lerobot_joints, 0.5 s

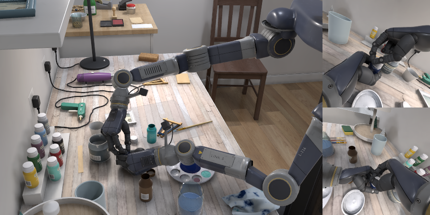R joints 2 78 -71 17 108 -66 -40, 668 -5 77, -26 23 -94, 64 76 1, 1, tips 26 43 120, 23 56 123, 6 62 123, -10 43 56, -22 42 51. L joints 11 36 -58 63 -33 -27 139, 679 -29 32, 55 -72 -42, -82 -57 -8, 2, tips 18 -37 122, 22 -55 124, 7 -51 122, -10 -44 55, -22 -42 51. Torso joints 498. Camera 693 847 768, -14 -84 -53, -99 16 2
{"right_j1.pos": 2.4, "right_j2.pos": 78.1, "right_j3.pos": -71.4, "right_j4.pos": 17.4, "right_j5.pos": 108.4, "right_j6.pos": -65.8, "right_j7.pos": -39.8, "right_grip.pos": 1, "right_thumb_x.pos": 26.2, "right_thumb_y.pos": 43.1, "right_thumb_z.pos": 120.0, "right_index_x.pos": 22.7, "right_index_y.pos": 55.6, "right_index_z.pos": 122.7, "right_middle_x.pos": 6.2, "right_middle_y.pos": 61.8, "right_middle_z.pos": 123.1, "right_ring_x.pos": -10.3, "right_ring_y.pos": 43.1, "right_ring_z.pos": 55.9, "right_little_x.pos": -22.1, "right_little_y.pos": 42.0, "right_little_z.pos": 50.6, "left_j1.pos": 10.7, "left_j2.pos": 35.8, "left_j3.pos": -58.4, "left_j4.pos": 63.2, "left_j5.pos": -33.2, "left_j6.pos": -26.8, "left_j7.pos": 138.6, "left_grip.pos": 2, "left_thumb_x.pos": 18.2, "left_thumb_y.pos": -36.7, "left_thumb_z.pos": 122.0, "left_index_x.pos": 21.9, "left_index_y.pos": -55.4, "left_index_z.pos": 123.5, "left_middle_x.pos": 7.1, "left_middle_y.pos": -51.2, "left_middle_z.pos": 122.5, "left_ring_x.pos": -10.3, "left_ring_y.pos": -43.9, "left_ring_z.pos": 55.3, "left_little_x.pos": -22.0, "left_little_y.pos": -41.7, "left_little_z.pos": 51.2, "t1.pos": 498.2}

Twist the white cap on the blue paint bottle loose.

{"right_j1.pos": 1.8, "right_j2.pos": 78.4, "right_j3.pos": -71.1, "right_j4.pos": 15.2, "right_j5.pos": 108.4, "right_j6.pos": -66.6, "right_j7.pos": -41.3, "right_grip.pos": 28, "right_thumb_x.pos": 17.7, "right_thumb_y.pos": 22.2, "right_thumb_z.pos": 124.2, "right_index_x.pos": 23.6, "right_index_y.pos": 71.8, "right_index_z.pos": 125.1, "right_middle_x.pos": 6.7, "right_middle_y.pos": 71.5, "right_middle_z.pos": 125.1, "right_ring_x.pos": -10.3, "right_ring_y.pos": 40.8, "right_ring_z.pos": 64.3, "right_little_x.pos": -21.2, "right_little_y.pos": 40.7, "right_little_z.pos": 56.7, "left_j1.pos": 11.4, "left_j2.pos": 34.6, "left_j3.pos": -57.6, "left_j4.pos": 63.8, "left_j5.pos": -35.9, "left_j6.pos": -25.8, "left_j7.pos": 139.9, "left_grip.pos": 0, "left_thumb_x.pos": 14.5, "left_thumb_y.pos": -80.5, "left_thumb_z.pos": 94.0, "left_index_x.pos": 19.3, "left_index_y.pos": -36.1, "left_index_z.pos": 114.5, "left_middle_x.pos": 4.4, "left_middle_y.pos": -38.6, "left_middle_z.pos": 112.7, "left_ring_x.pos": -10.4, "left_ring_y.pos": -43.7, "left_ring_z.pos": 56.3, "left_little_x.pos": -21.4, "left_little_y.pos": -41.7, "left_little_z.pos": 51.3, "t1.pos": 498.1}
